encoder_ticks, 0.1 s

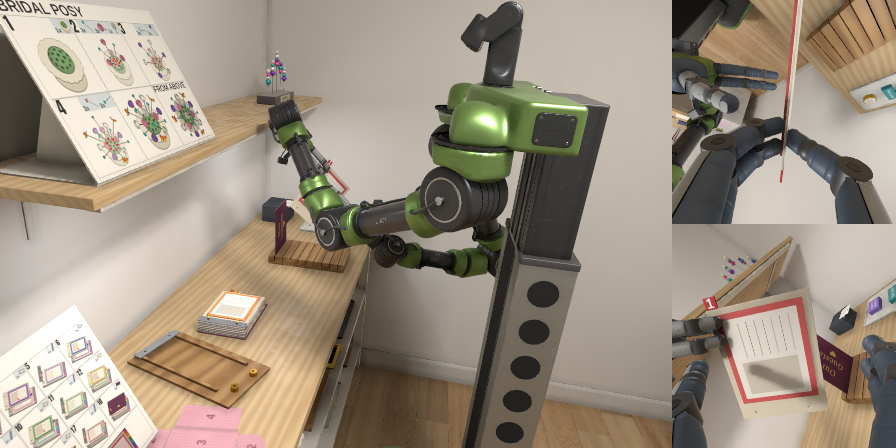R joints -25 -35 138 -129 -46 -120, 400 -286 294, 66 -74 12, -40 -49 -78, 126, tips 0 -81 143, 12 79 143, -12 80 143. L joints -40 56 82 38 -97 -155, 460 -298 382, -54 -38 -75, 63 -77 -6, 0, tips 0 8 145, 12 -8 146, -12 -7 146. Torso joints 564. Base. Camera 155 1095 760, 17 -92 -36, -98 -20 6
1759,1645,3614,576,1525,685,126,0,-81,143,12,79,143,-12,80,143,1595,2686,2978,2478,944,280,0,0,8,145,12,-8,146,-12,-7,146,564,0,0,2048

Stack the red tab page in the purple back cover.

1724,1702,3619,666,1556,574,126,0,-81,143,12,80,144,-12,80,143,1579,2736,2932,2468,895,246,0,0,-15,131,12,12,136,-12,12,136,564,0,0,2048
